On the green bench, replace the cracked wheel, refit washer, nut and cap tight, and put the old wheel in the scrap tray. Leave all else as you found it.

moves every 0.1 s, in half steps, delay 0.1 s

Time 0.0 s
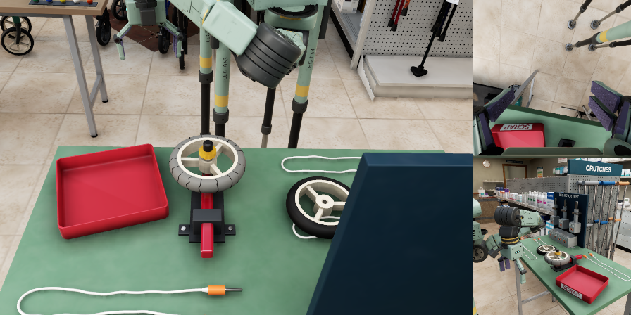C543 R454632480500600500596500527120e521598425

hold
R500490500
R501474498
R505454486
R513438470
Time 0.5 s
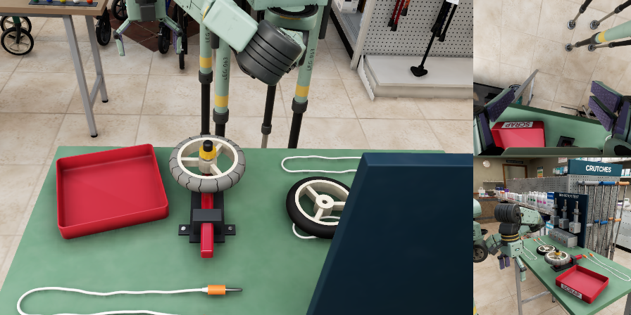C543 R455627479500600500596500527120e521596426

R524436445
R532446421e561484496
R538464406e576488495
R542480399e578498493
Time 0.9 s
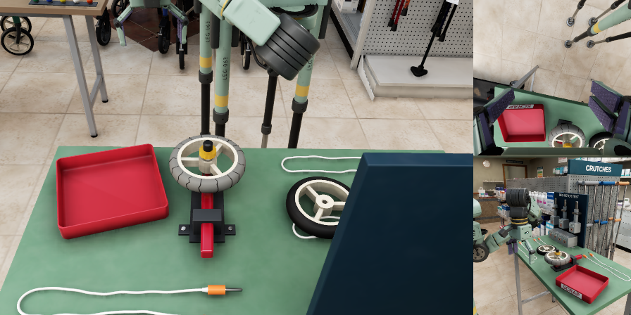C543 R461615464500600500596500527120e533593425

R544490395e581498499
R544496395e576498502
R543500397e574492508
R541502396e561500506
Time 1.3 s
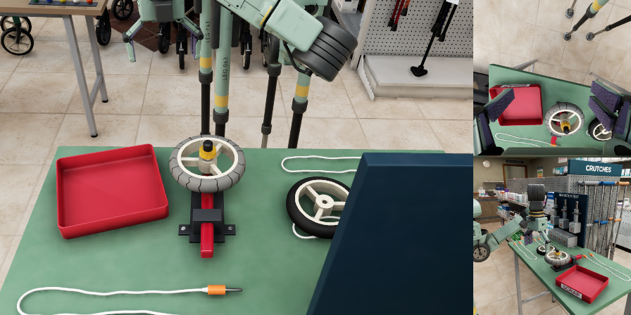C543 R470614441500600501596500527120e550593425

R538502406e548498509
R533502420e540490513
R524500438e527490510
R518500453
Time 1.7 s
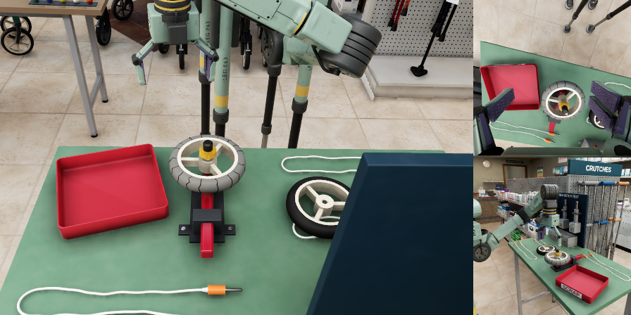C543 R478614424500600501596500527120e559592427

R513500470
R507500480
R503500490
hold
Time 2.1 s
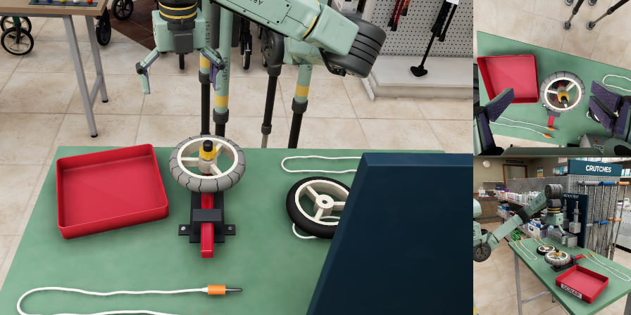C543 R480614419500600500596500527120e560593427

R500500500
hold
R500500500500500500460
R508500493500500500460
R516500482500500500460
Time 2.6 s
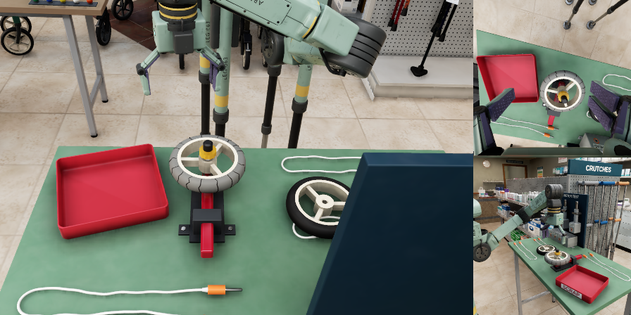C543 R480614418500600500596500527113e561593427

R529504469500500500460e524496508
R541508456500500500460e538488516
R546512449500500500460e539500512
R543520453500500500460e532516504
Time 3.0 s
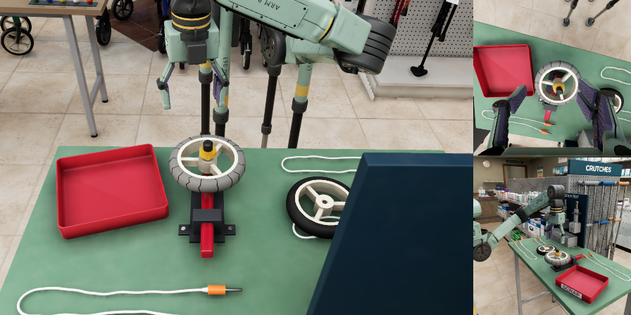C543 R488616409500600500596500527078e567593429

R533528463500500500460
R521528478500500500468
R509522492
R502518497
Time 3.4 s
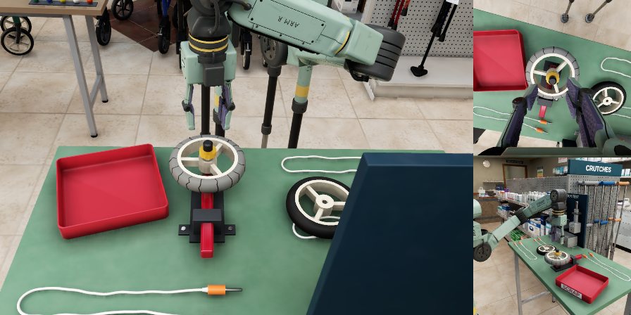C543 R493621404500600501596500527041e572597429

R501512498
hold
R500500500
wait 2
R500506500
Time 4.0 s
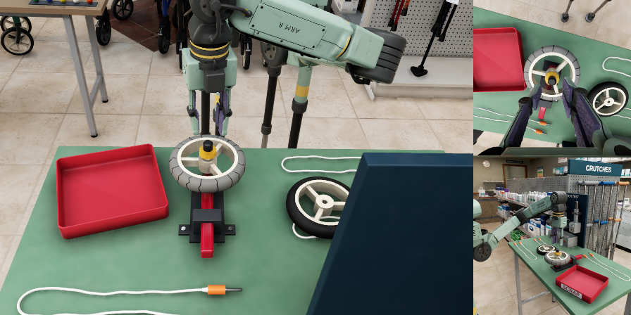C543 R493623404500600500596500527037e572598429

R499518502
R499530502
R500536500e512506501
R500534500e512494507
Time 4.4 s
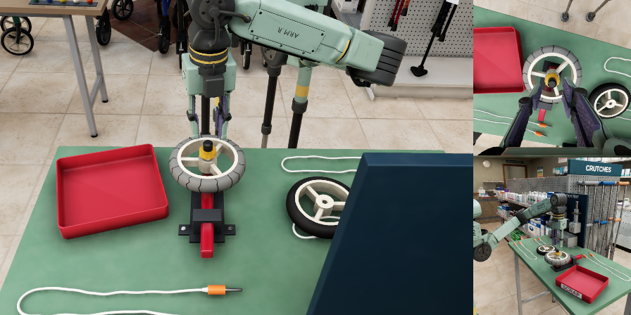C543 R493627404500600500596500527037e574600429

R500530500e511490508
R500524500e508496506
R500516500
R500508500
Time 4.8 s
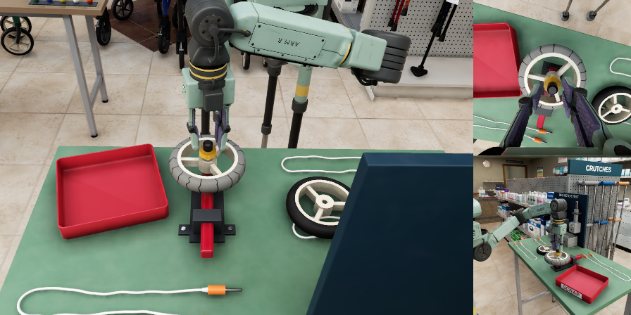C543 R493633404500600500596500527037e576599430

hold
hold
R500500500498500499463
hold
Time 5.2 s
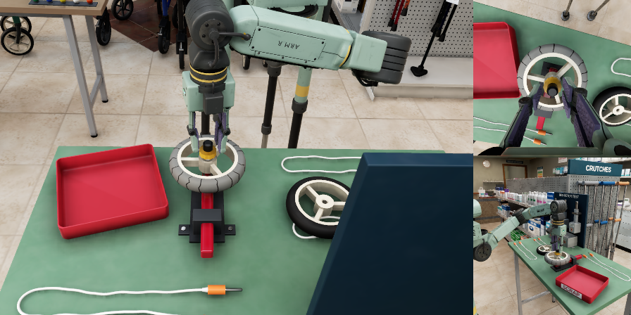C543 R493634404500600500596500527036e576599430

hold
hold
hold
hold
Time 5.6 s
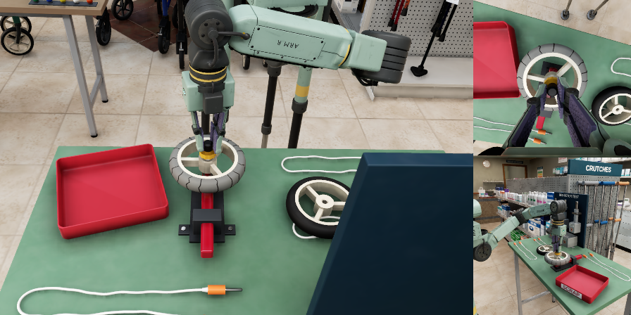C543 R493634404500600500596500527017e576599430

hold
hold
hold
hold
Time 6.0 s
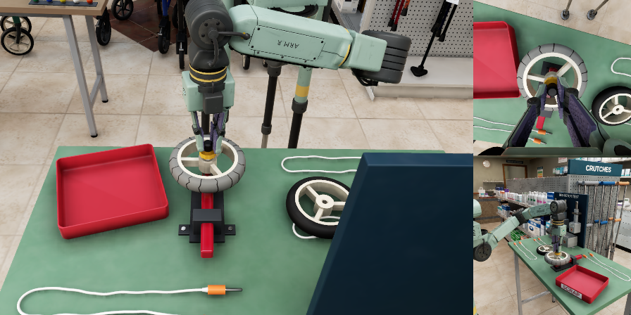C543 R493634404500600500596500527017e576599430

R500488500
R500474500
R500460500
R502460501
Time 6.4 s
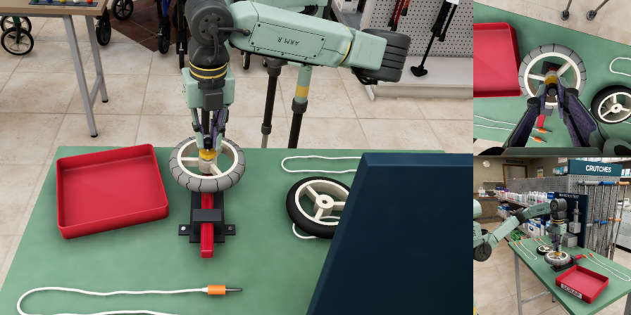C543 R493629404500600500596500527017e575597431

R511470508
R524472518
R546478535
R563490545
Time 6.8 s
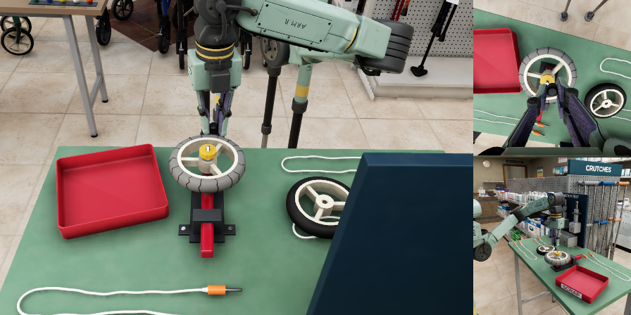C543 R498623408500600499596500527017e579594434

R575502554
R577512558
R573532555e576526545
R568554549503498500500e577514561
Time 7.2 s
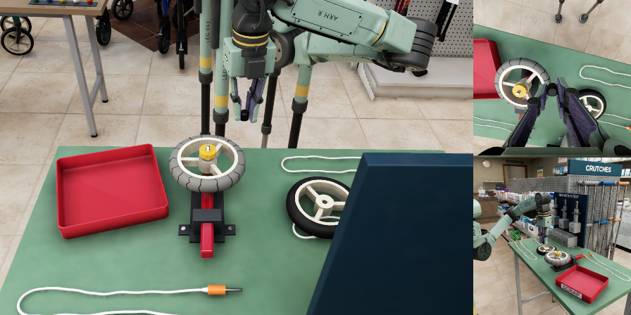C543 R515626420500600499596500527017e596598443

R552574537e566520552
R535588527e549536532
R519594514
R510590507
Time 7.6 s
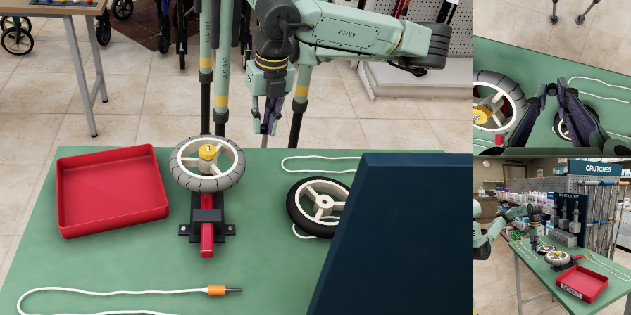C543 R523644426500600500596500528017e607605451

R504580505
R502564501
R500548500
R500534500
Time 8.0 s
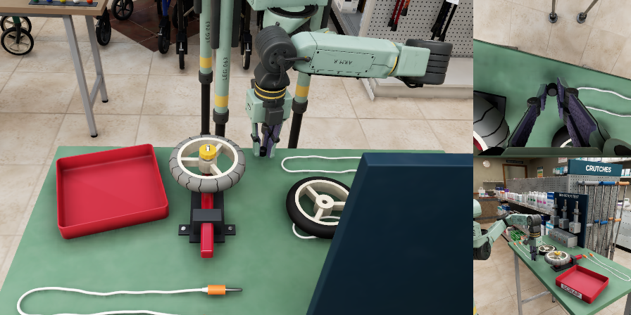C543 R523659426500600500596500528017e609612450

R500522500
R500514500
hold
hold
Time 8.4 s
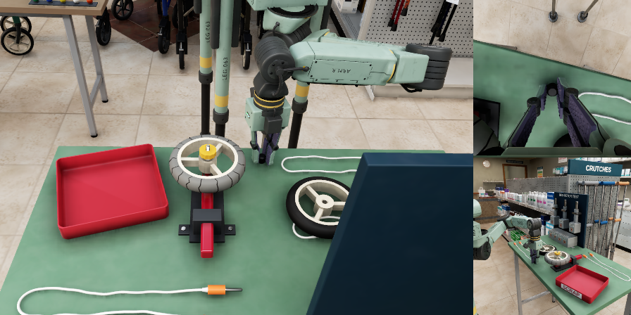C543 R523662426500600500596500528017e610614450

hold
R500500500
hold
hold
hold
R500500500500500500519
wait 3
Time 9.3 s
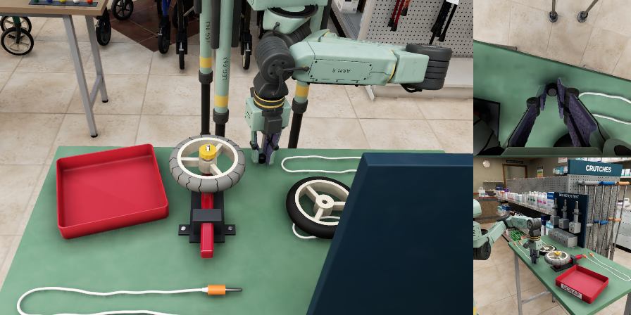C543 R523662426500600500596500528024e610614450

hold
hold
hold
hold
R500486500
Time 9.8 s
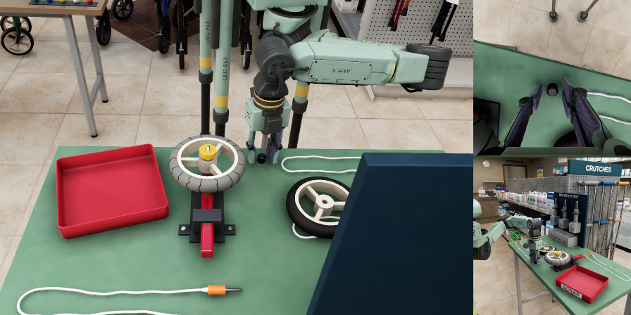C543 R523662426500600500596500528036e610614450

R500468500500502500500
R500444500500506500500
R498424499500512500513
R494404495500528500500e481436508
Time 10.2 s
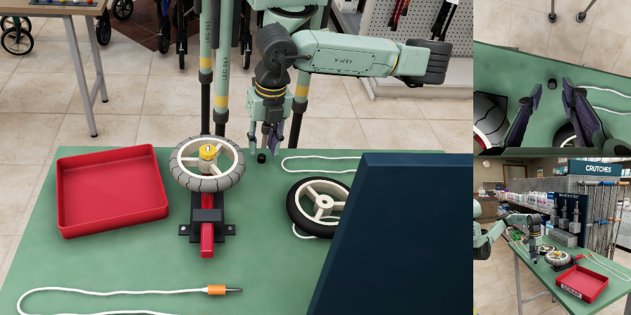C543 R523651426500600500597500523037e608609451

R486396489501544498500e473434500
R471400478501554498500e455454473
R454414465500558500500
R435438451500558500500
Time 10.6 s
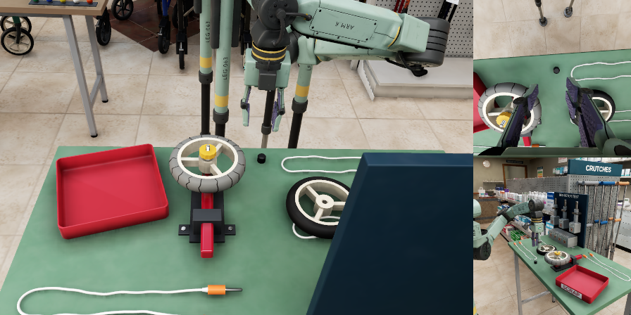C543 R517630422500600500599500486049e599598446

R421460443500558500500
R416486439500558500500
R419502439500556500500e415506446
R430518447500558500500e434494468
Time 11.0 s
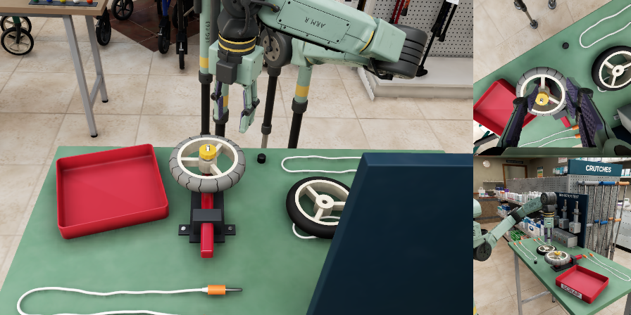C543 R500624409500600501584500446049e580598432

R449530461497558500500e457504477
R471536478497558500500e480524480
R489538492499554502500e495532484
R497530498499544502500
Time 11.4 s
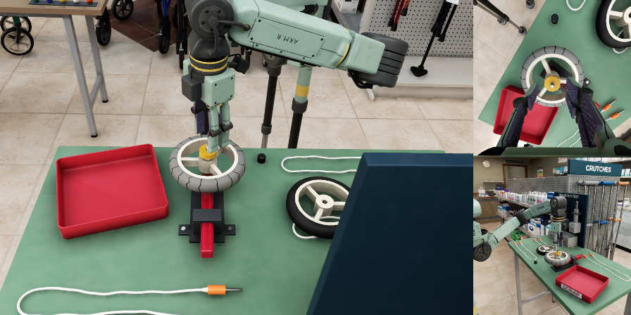C543 R493631404500600501555500416049e574602428

R501518498499530502500
R500510500500516500500
hold
hold
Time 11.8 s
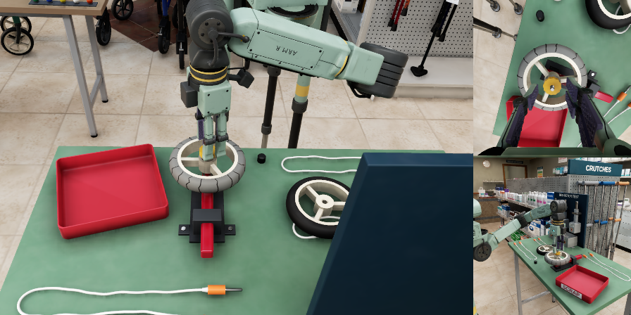C543 R493634404500600500542500409049e574604427

hold
R501508498
R501516498
R500518500
R500514500
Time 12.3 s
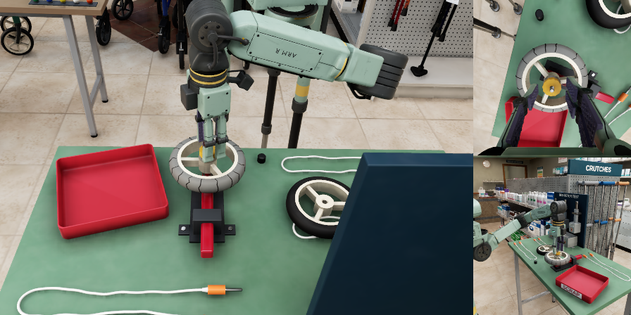C543 R493636404500600500542500409049e575606427

hold
R500502500
R500500500500500500475
hold
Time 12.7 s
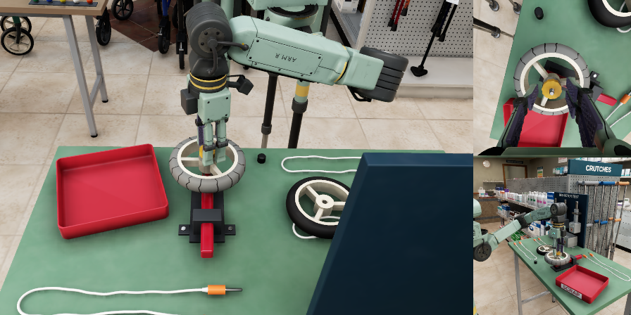C543 R493637404500600500542500409049e575606427

hold
hold
hold
hold
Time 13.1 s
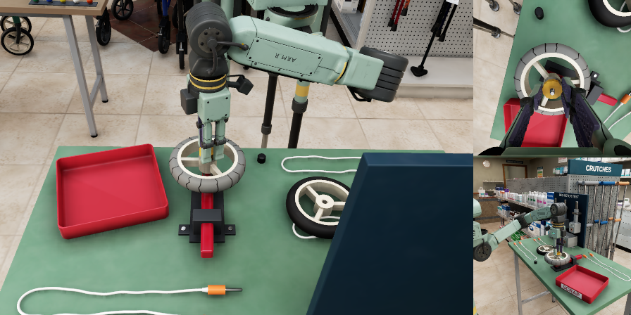C543 R493637404500600500542500409033e575606427

hold
hold
hold
hold
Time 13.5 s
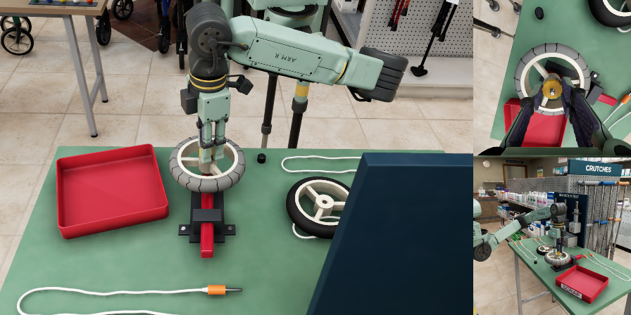C543 R493637404500600500542500409033e575606427

R501500498500474500500
R501500498500446500500
R501500498498416499500
R501500498498396499500
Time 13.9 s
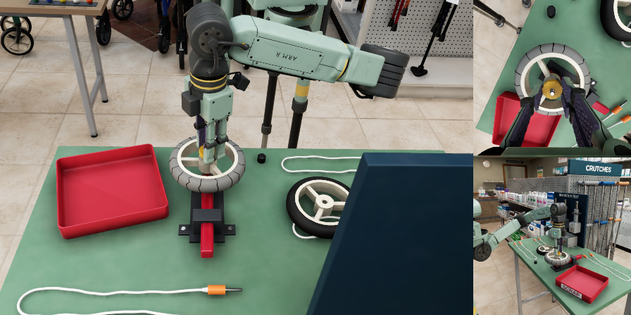C543 R493637404500600501570500429033e576603428

R501500498498386499500
R501500498498388499500
R501500498498388499500
R501500498498384499500e502474514
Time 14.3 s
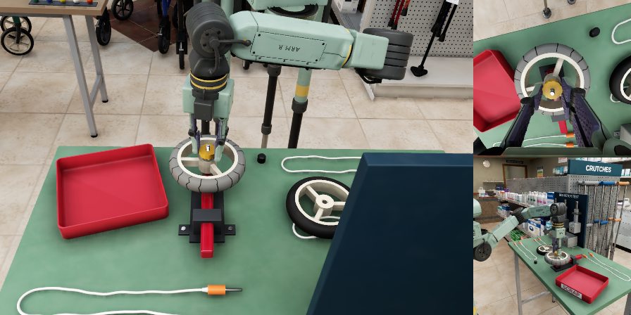C543 R493637404500600500600500504033e577595432

R501500498498384499500e500488507
R501500498500386500500e497498500
R501500498500388500500e499494502
R500500500500388500500e500498500
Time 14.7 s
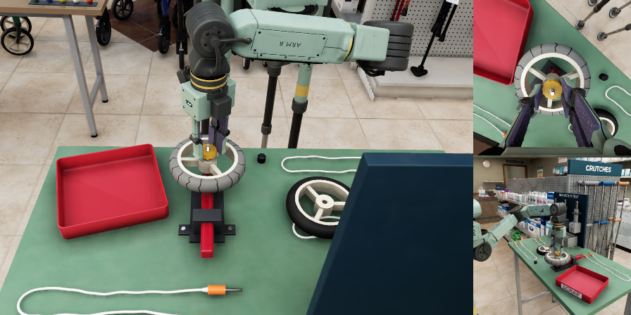C543 R493637404500600500562500578033e577594433

R500500500500388500500e500504497
R500500500500388500500e497500500
R500500500500388500500e499498502
R500500500500386500500e499496502
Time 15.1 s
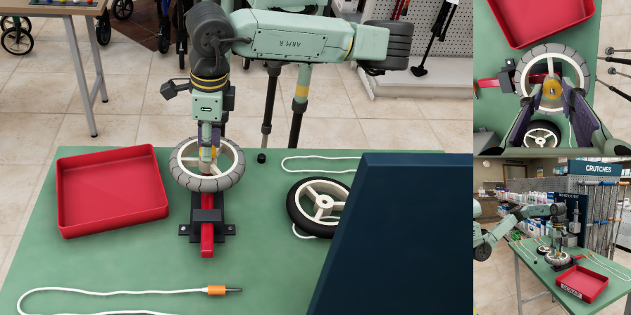C543 R493637404500600500484500599033e577594433

R500500500500388500500e500504497
R500500500500388500500e499496502
R500500500500390500500e500500500
R500500500500388500500e500500500
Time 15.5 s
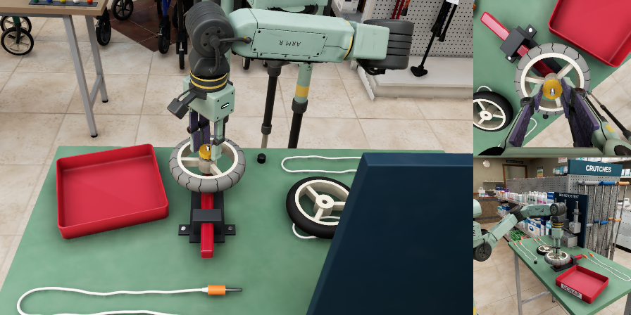C543 R493637404500600500416500555033e577594433

R500500500500386500500e500504497
R500500500500388500500e500496503
R500500500500388500500e500500500
R500500500500388500500e500504497
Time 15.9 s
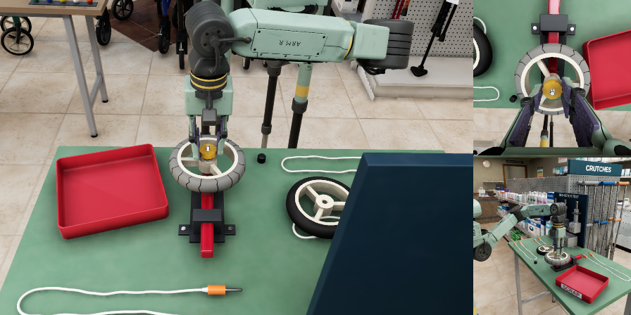C543 R493637404500600500403500475033e577594433

R498500499500386500500e500498500
R498500499500388500500e499498502
R500500500500388500500e500496503
R501500498500390500500
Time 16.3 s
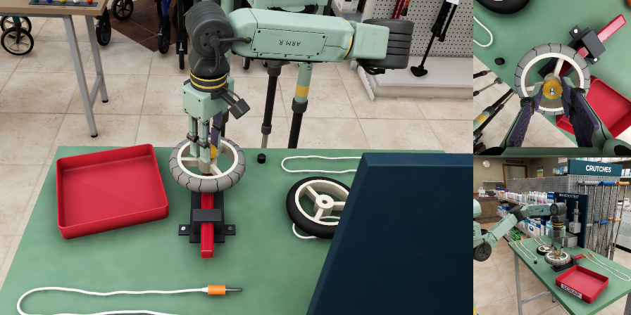C543 R493637404500600500455500411033e577593433

R501500498500410500500
R501500498500432500500e499476514
R500500497500464500500
R501500498498486499500
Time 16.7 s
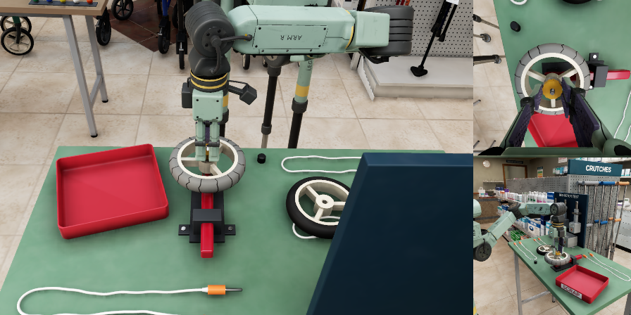C543 R493637404500600500504500400033e577588436

hold
hold
R501500498500502500510
R501500498500502500509
